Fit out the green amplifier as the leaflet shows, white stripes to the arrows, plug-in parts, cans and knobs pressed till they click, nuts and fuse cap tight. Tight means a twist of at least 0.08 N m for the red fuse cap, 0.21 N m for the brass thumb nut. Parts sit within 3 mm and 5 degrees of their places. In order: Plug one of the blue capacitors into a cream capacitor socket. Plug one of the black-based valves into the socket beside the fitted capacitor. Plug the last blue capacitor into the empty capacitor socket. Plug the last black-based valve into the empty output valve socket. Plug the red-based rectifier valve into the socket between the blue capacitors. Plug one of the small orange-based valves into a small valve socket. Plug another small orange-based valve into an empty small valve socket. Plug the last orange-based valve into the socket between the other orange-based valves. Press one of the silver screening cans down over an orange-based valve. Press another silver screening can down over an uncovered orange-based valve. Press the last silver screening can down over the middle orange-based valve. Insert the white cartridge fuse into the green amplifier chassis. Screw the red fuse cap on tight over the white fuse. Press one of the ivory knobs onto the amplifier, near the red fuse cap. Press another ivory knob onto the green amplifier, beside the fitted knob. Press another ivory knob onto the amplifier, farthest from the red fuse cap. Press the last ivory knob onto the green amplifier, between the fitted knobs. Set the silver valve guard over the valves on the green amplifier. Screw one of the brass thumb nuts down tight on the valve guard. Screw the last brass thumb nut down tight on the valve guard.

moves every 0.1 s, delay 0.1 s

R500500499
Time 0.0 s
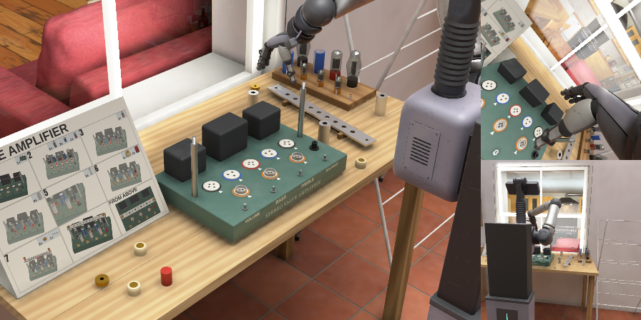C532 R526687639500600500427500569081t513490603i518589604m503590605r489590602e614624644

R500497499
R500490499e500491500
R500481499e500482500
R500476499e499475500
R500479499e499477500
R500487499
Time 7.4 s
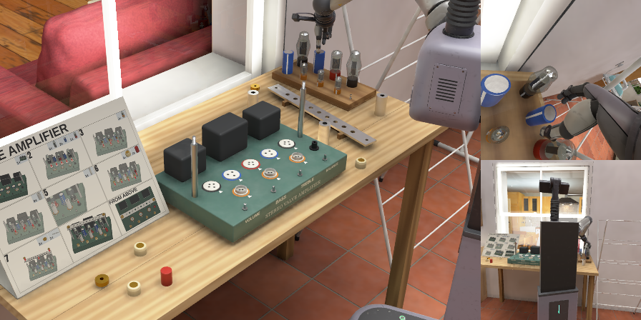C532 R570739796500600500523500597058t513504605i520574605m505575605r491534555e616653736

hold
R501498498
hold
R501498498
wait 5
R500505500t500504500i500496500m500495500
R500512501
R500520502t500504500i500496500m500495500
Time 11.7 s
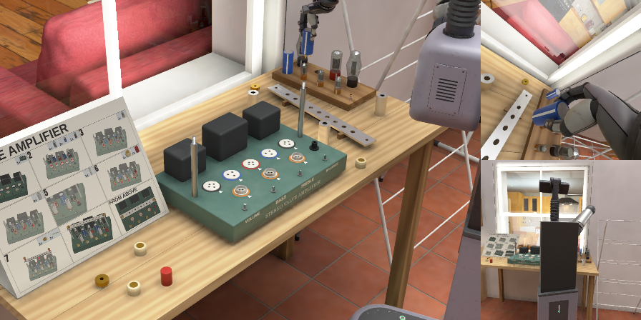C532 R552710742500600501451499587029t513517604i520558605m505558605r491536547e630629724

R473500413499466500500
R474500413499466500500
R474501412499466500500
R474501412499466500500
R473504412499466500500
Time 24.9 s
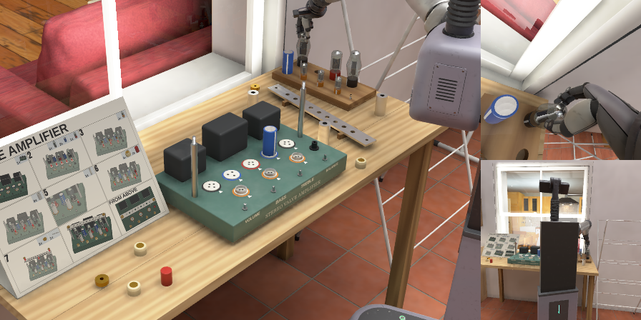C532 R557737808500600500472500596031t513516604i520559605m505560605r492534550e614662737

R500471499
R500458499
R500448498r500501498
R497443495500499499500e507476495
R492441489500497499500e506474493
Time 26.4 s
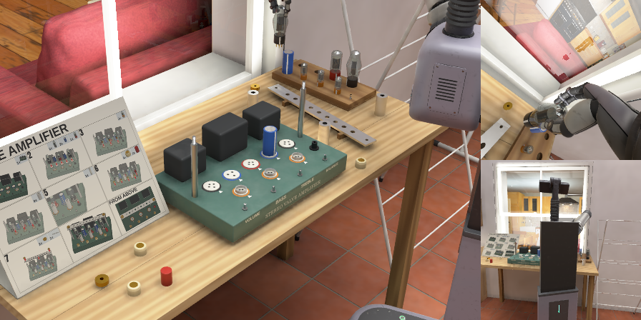C532 R533702769500600500435500576031t513516604i520559605m505559605r491536547e618638729

R484499421499481500500
R488499419500481500500t500515497i499493499r500501500
R492499417500482500500
R496499414500482500500
R499499410499481500500e498480480
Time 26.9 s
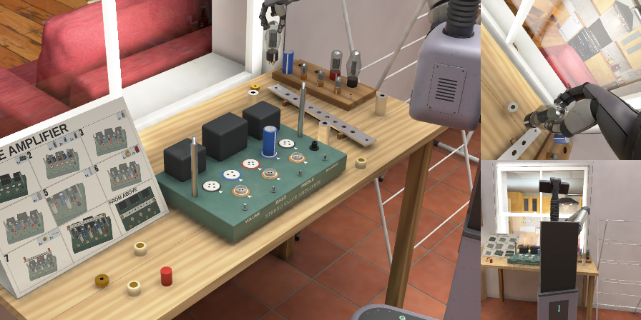C532 R528702737500600501418500557031t512516604i520559605m505560605r491536547e617631723

R504499408499481500500
R507499405499481500500
R511499403500482500500
R515501401500482500500
R518505400499482500500
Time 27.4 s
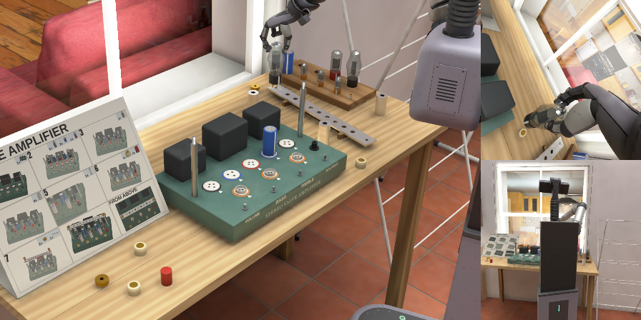C532 R530702698500600501406500534031t512516604i520559605m505560605r491537547e615622712

R519514409499484500500
R518526422499486500500
R514537444499490499500
R509543466
R505538483499497500500
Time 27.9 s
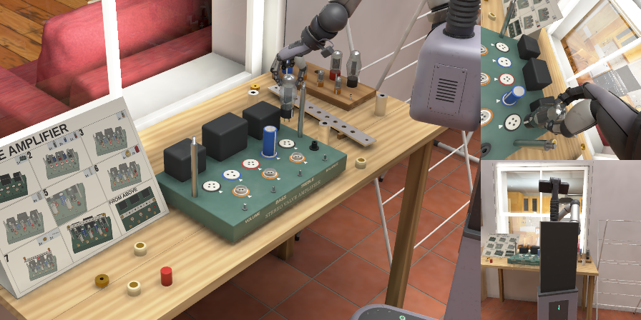C532 R536711670500600500401500517031t512516604i520559605m505560605r491537547e608619701

R502528493
R501516497
hold
hold
hold
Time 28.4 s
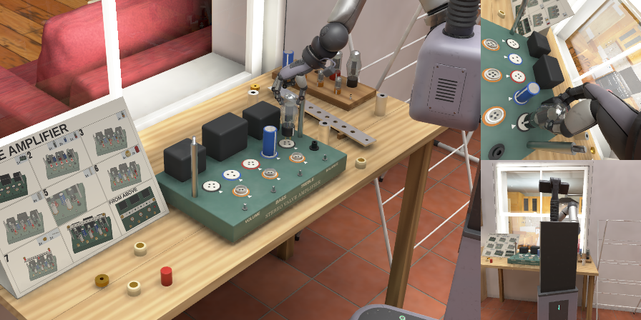C532 R537720667500600500401500515031t512516604i520559605m505560605r491537547e599623700

hold
hold
hold
hold
R500500500
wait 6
R500501499
R499503499
R499506499
R499507499
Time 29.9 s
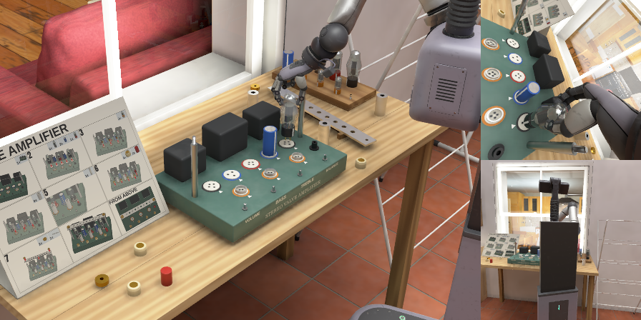C532 R536721668500600499401500515031t512516604i520559605m505560605r491537547e599624701

R500506499
R500505499
R500504499
R500504499
R500504499
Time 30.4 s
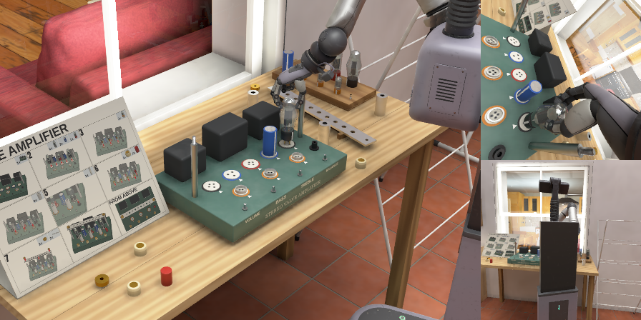C532 R536723668500600499401500515031t512516604i520559605m505560605r491537547e597625701

R501504499
R501503500
hold
hold
R500501499
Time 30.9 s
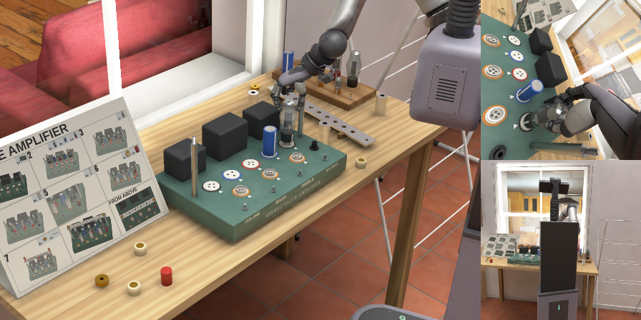C532 R536725668500600500401500515031t512516604i520559605m505560605r491537547e596626702

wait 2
R500502499t501522495i499488497m500488496
R500505499t502529491i498485495m500485494
R500508499
R501509499t503531490i498485495m500484494
R500509499t504531490
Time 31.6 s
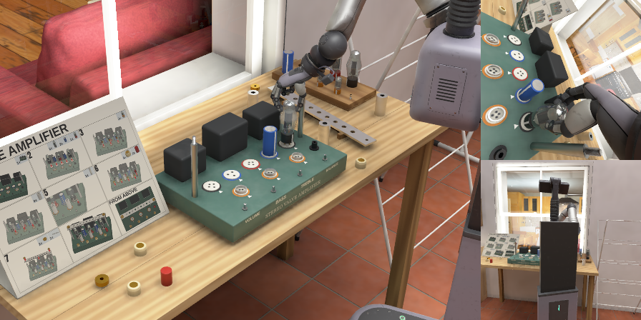C532 R536726667499600500401499515030t511516604i520557605m505559605r491537547e595627702

R500508499
R500509499
R500510500
R500510500
R500510500
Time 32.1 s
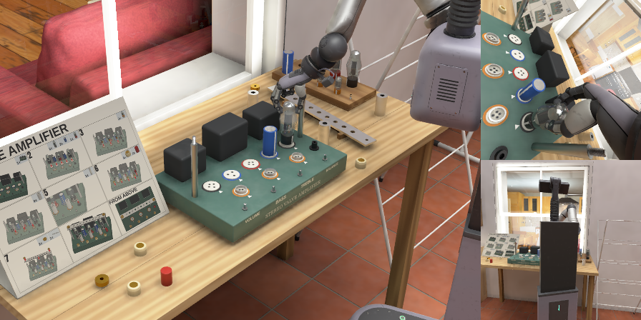C532 R536727667499600500401499515030t511516604i520557605m505559605r491537547e594628702

R500511500
R500509500
R501509499
R501510499
hold
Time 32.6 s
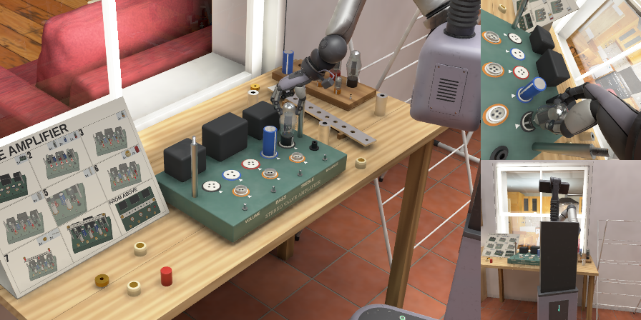C532 R536728667499600500401499516030t511516604i520557605m505559605r491537547e594629702

R500511499
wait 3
R501505499t502517497i499493499m500492498
R501498499500500498500t501500500i500499500m500499500
R500494499t500498500i500501500m500501500
R500489499t500497500i500502500m500502500
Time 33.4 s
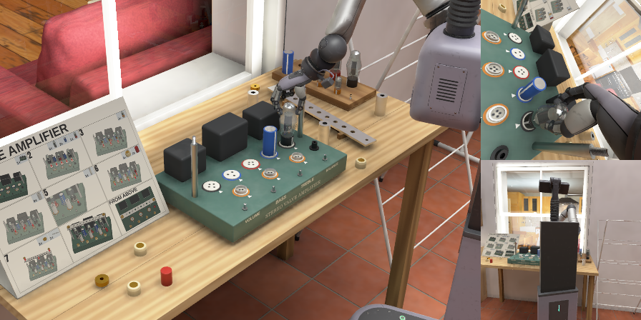C532 R536727668500600500401500516033t511514605i520558605m505560605r491537547e594628701

R501476499t500497500i500503500m500504500
R501462500t500494500i500509500m500508500r500499502
R501451505501501500500t501490500i500514500m500513500r500499504e536472493
R501448513501503500500t501492500m500510500r500499504e541475499
R502455531500507500500t501496500i500507500r500499505e542483511
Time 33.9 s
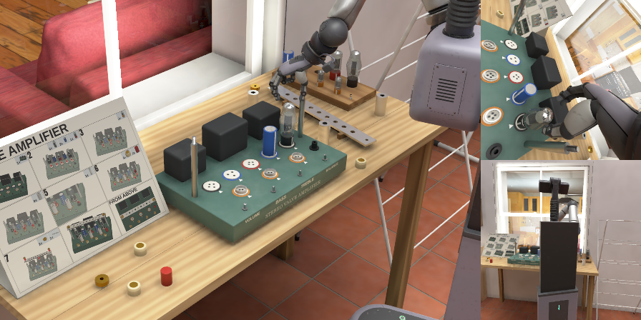C532 R536713669500600500401500517055t512505605i520572605m505573605r492535550e605619699

R503466550500511500500r500499504
R504481568500515500500r500499504
R505493579500517500500
R505506585500518500500
R506515587500519500500
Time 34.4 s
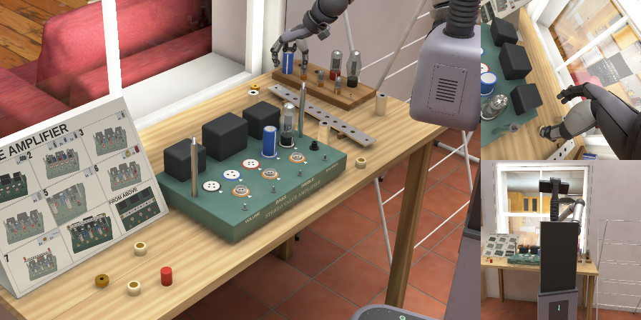C532 R538705692500600500406500533058t512504605i520574605m505574605r492534555e617618706

R506523588501519500500
R506527588501519500500
R506530588501519500500
R506530589501519500500
R506530589501520500500
